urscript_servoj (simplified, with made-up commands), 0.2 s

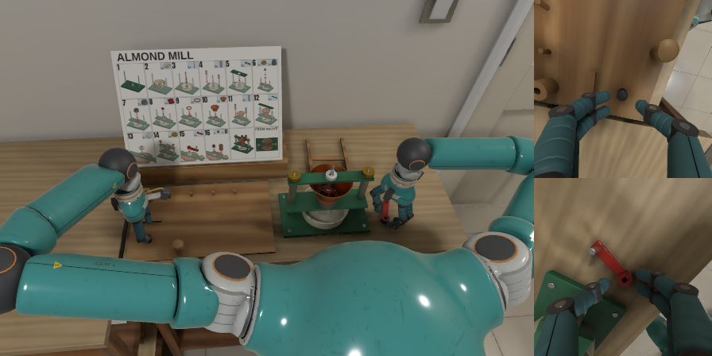R joints 98 76 -65 137 90 -87 -130, 371 -183 29, 1 0 -100, -83 -56 -1, 35, tips 0 -27 145, 12 26 146, -12 26 147. L joints 93 123 -75 126 -75 73 -145, 353 437 62, 1 0 -100, -99 -16 0, 34, tips 0 26 146, 12 -25 147, -12 -25 146. Torso joints 368. Base. Camera -191 207 890, 63 -8 -77, -9 -100 2
right: servoj([1.7062, 1.3285, -1.1411, 2.3859, 1.5792, -1.5223, -2.2710])
right: rq_move(183)
right: set_thumb([0.000, -0.027, 0.145])
right: set_index([0.012, 0.026, 0.146])
right: set_middle([-0.012, 0.026, 0.147])
left: servoj([1.6286, 2.1467, -1.3062, 2.2069, -1.3171, 1.2677, -2.5222])
left: rq_move(186)
left: set_thumb([0.000, 0.026, 0.146])
left: set_index([0.012, -0.025, 0.147])
left: set_middle([-0.012, -0.025, 0.146])
set_torso([0.368])
set_base([0.000, 0.000, 0.0000])

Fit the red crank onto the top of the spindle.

right: servoj([1.6865, 1.3220, -1.1527, 2.3863, 1.5479, -1.5112, -2.2682])
right: rq_move(182)
right: set_thumb([0.000, -0.026, 0.145])
right: set_index([0.012, 0.027, 0.147])
left: set_index([0.012, -0.026, 0.147])
set_base([0.000, 0.000, -0.0001])
